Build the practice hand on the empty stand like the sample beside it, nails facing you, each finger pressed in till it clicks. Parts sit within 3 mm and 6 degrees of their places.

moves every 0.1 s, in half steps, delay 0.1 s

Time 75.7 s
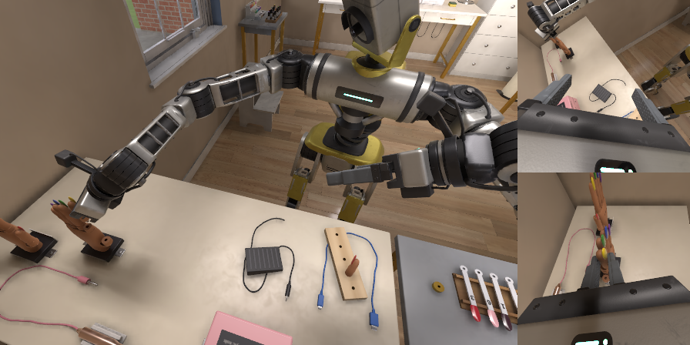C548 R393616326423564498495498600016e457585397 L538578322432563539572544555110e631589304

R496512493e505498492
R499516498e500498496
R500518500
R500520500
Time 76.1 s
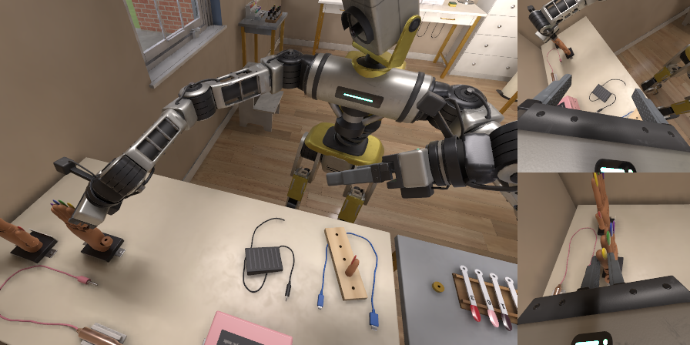C548 R393619325423564498495498600016e458585394 L538578322432563539572544555110e632589304

R500518500
R500512500
hold
hold
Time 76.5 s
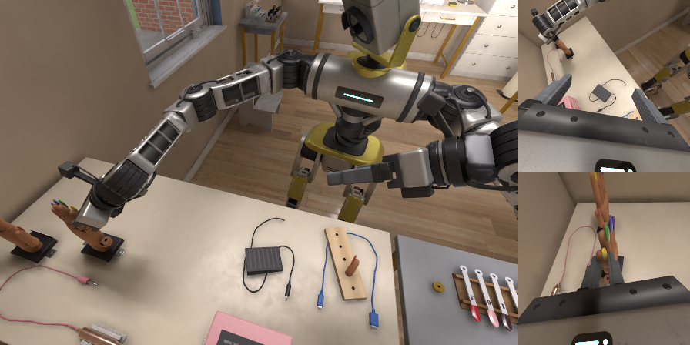C548 R392621325423564498495498600016e458586394 L539578322432562539572544555110e631589304

R500506500
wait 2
R500510500
R498518501
R497526499
R496536500
R496540500
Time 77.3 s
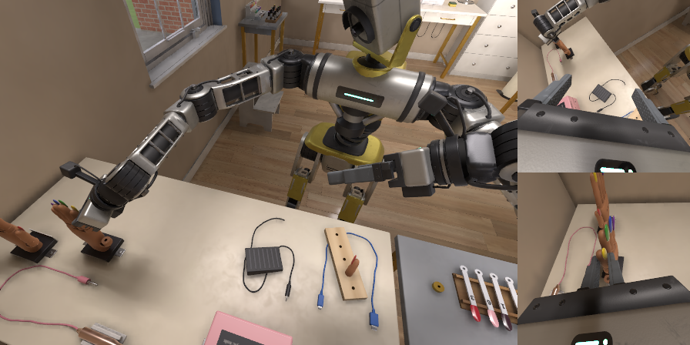C548 R393621325422563497495498600016e459586394 L539577322432562539571544555110e632589304

hold
R496530500
R498520501
R498512501
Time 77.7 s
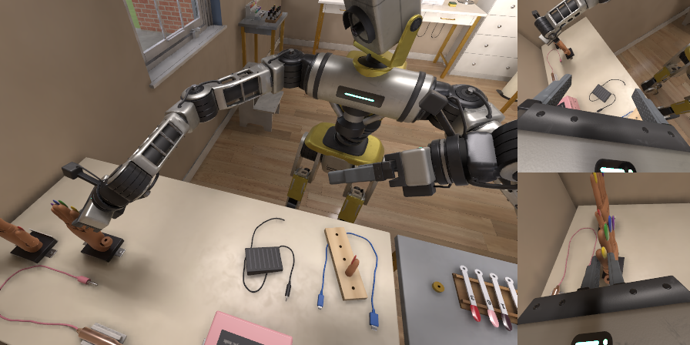C548 R393622325421562497495499600015e459587394 L539578322432562539571544555110e632589304

R500504500
hold
hold
hold
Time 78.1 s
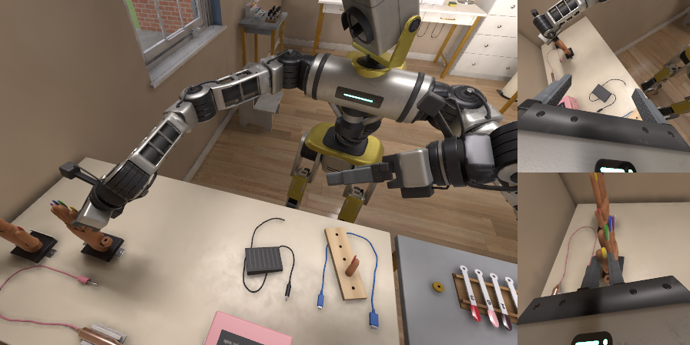C548 R392622325423563497495498600015e458586394 L538578322432563539572544555110e631589304

R501504502501500497510
hold
R500500500
hold
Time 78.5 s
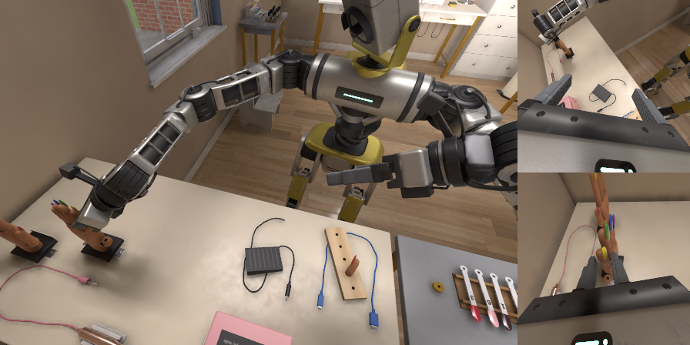C548 R392622325423564498495498600025e458586395 L538578322432563539572544555110e631589304

hold
hold
R509500499
R522500501
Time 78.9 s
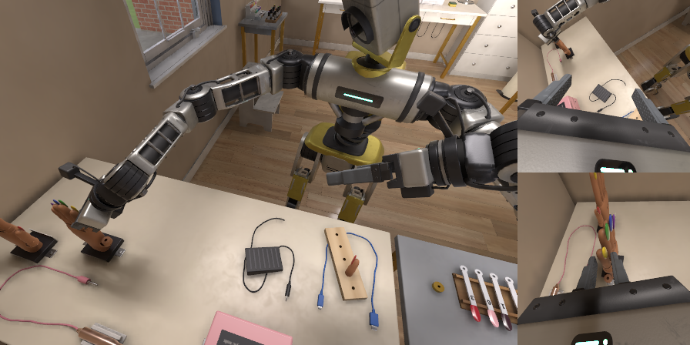C548 R393622325423564498495498600025e459586394 L538578322432563539572544555110e631589304

R539502499500498500500
R560502494500494500500
R578504482501486502500
R592506470499478503500
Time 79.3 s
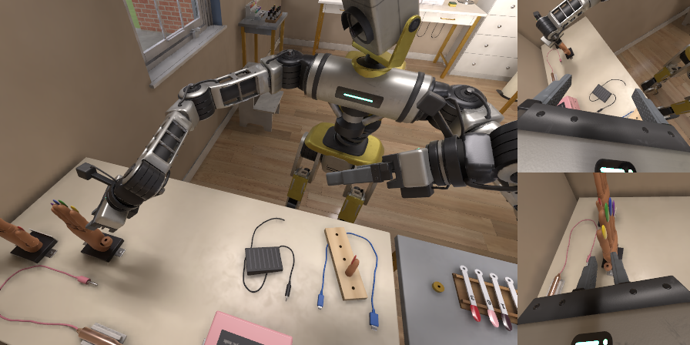C548 R403622324423564495492498600025e457587397 L538578322432563539572544555110e631589304

R597508464499474503500
R602508459499470503500
R604510460499470503500
R605510461499470503500
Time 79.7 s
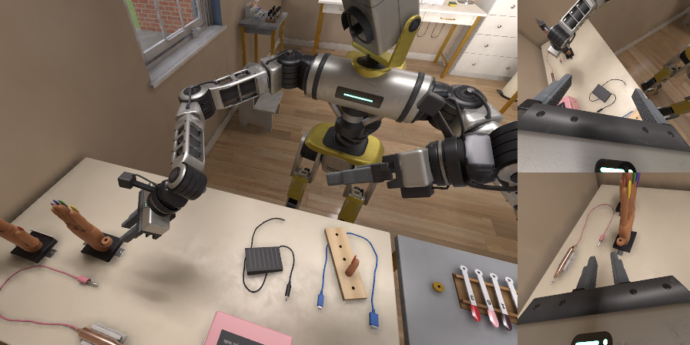C548 R425624316424562479471498596025e456589399 L538578322432563539572544555110e631589304

R607510465500470504500
R607510467502470503500e510504482
R606510470501470502500e510502482
R605508473499470503500e510502482
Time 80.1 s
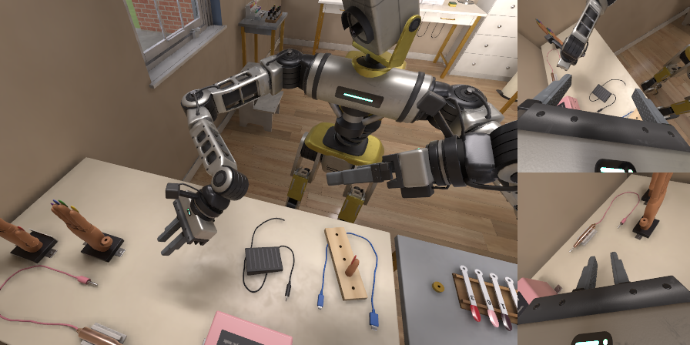C548 R448626309429560462451497587025e458591396 L538578322432562539572544555110e631589304

R607508476499470503500
R610508480499470503500
R610510484499470503500
R609508487499470503500
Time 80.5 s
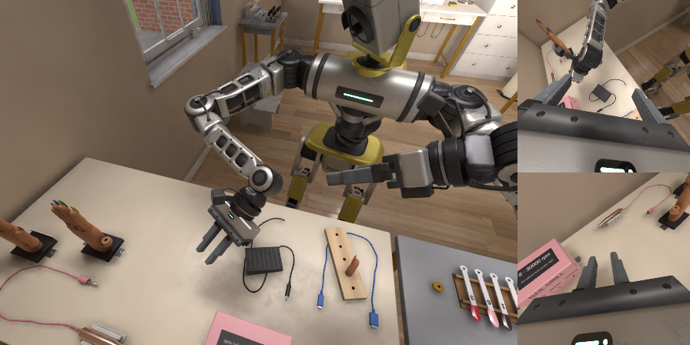C548 R472628304438558447432496574025e461592391 L538578322432563539572544555110e632589304

R611508490499470503500e522504470
R613508494499472503500e525486461
R613508497499472503500e530484458
R614508498499470503500e533484459
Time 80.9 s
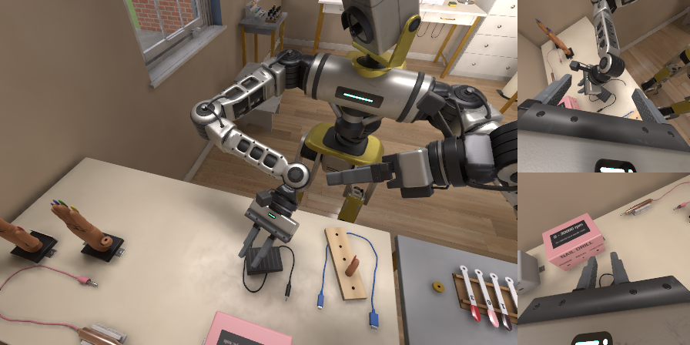C548 R496629303450556434418495557025e466593384 L538578322432563539572544555110e632589304

R614508503499470503500e538486458
R615508507499472503500e543480455
R613508508501472502500e547478455
R612508511502472503500e553484456
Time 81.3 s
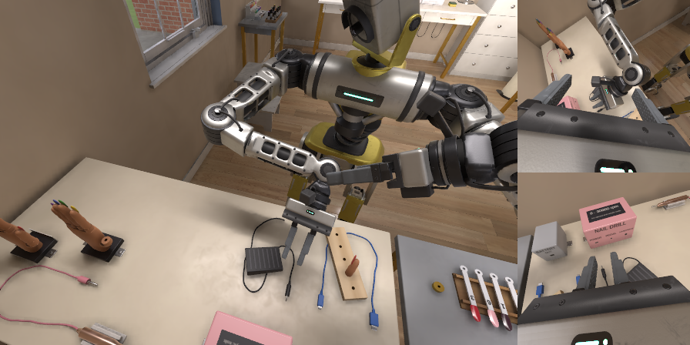C548 R521631304464555424408493538025e475589375 L538578322432563539572544555110e632589304

R613508513499472503500e557476456
R613508513499472503500e559480459
R609508513499474503500e561496465
R604506513499476503500e565490468
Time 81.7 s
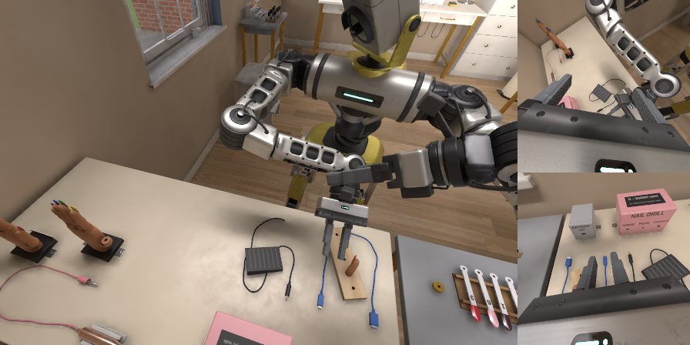C548 R546633307479554418402490518025e487585366 L538578322432563539572544555110e632589304

R586506513501480502500e554478474
R557504509501486502500e539482483
R528502504500492500500e519494493
R510500501e506502499
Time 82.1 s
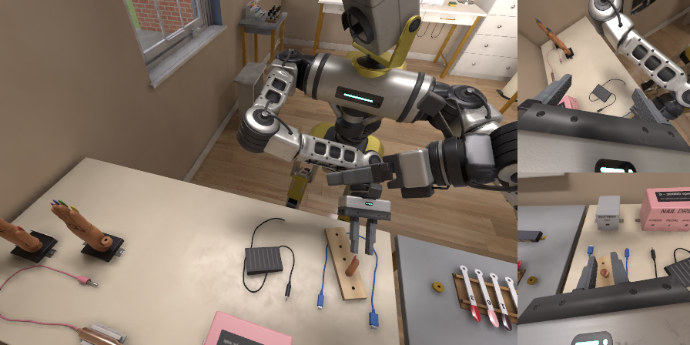C548 R562634309489554416401488506025e499582360 L539578322432563539572544555110e631589304

hold
R500500500
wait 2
R500504500
R500512500
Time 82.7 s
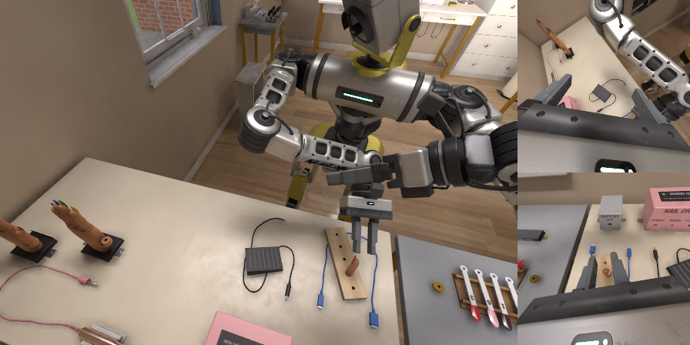C548 R563634309490554416401489505025e499582360 L538578322432563539572544555110e632589304

R500526500
R500542500
R500552500
R500558500
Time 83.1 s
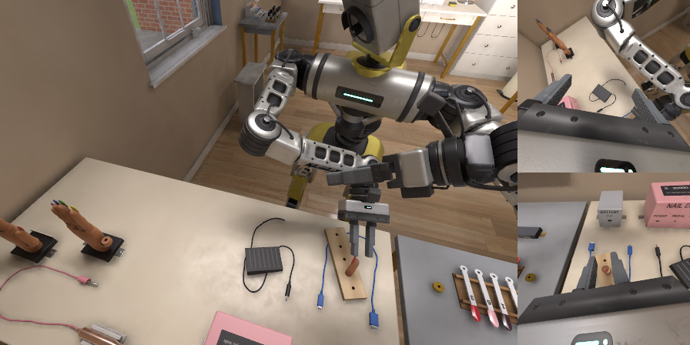C548 R562639309490554416401489505025e500586360 L538578322432563539572544555110e632589304

R499556498
R497552495e512520500
R496540493e514502496
R496530493e510498496
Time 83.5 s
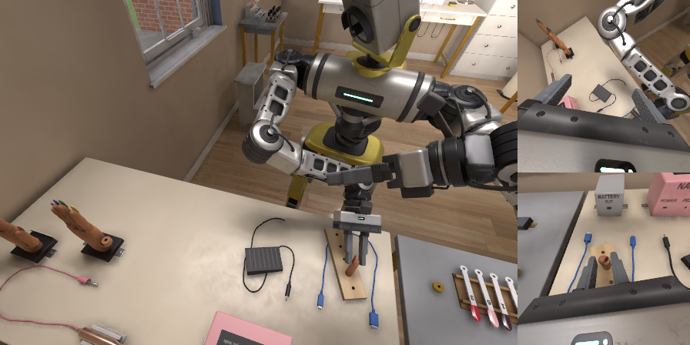C548 R562651309490554416401489505025e502592360 L538578322432563539572544555110e632589304

R498518497e508498498
R499508498
hold
hold
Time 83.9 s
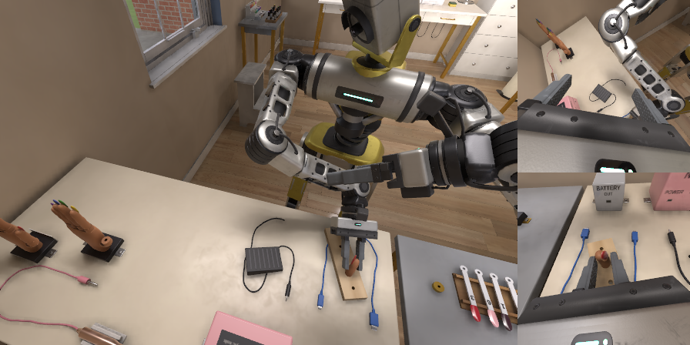C548 R562656308490554416401489505025e504592360 L538578322432563539572544555110e632589304

hold
R500500500500500500475
hold
hold
hold
